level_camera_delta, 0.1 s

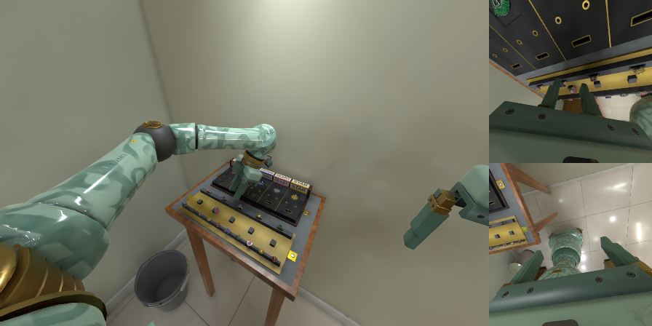R 294 221 104, 0 100 0, 84 0 -54, 110. L -34 398 417, -44 88 -16, 35 1 -94, 37. Base. Head 32 34. Camera 436, 0 55 83, 100 0 0

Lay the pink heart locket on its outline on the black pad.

R500500500500500500500 L490500489498518505500 B500500500
